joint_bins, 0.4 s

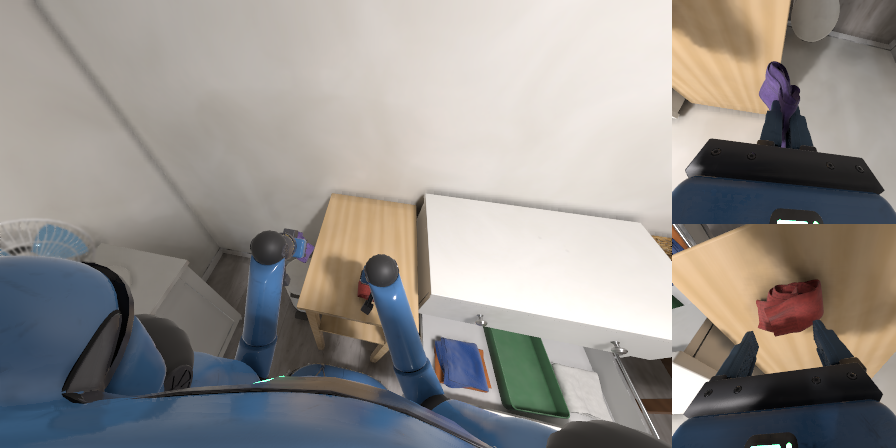R joints -32 1 123 -14 -111 31, 425 -59 370, 30 -8 -95, 9 99 -6, 78. L joints -2 -4 142 -1 -102 1, 460 208 458, 57 0 -82, 0 100 0, 12. Torso joints 697. Base. Head 11 52. Camera 104 15 1054, 61 12 -78, 20 -98 0

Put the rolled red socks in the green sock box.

118 132 113 126 133 139 219 128 128 128 128 128 128 18 128 128 128 128 128 128
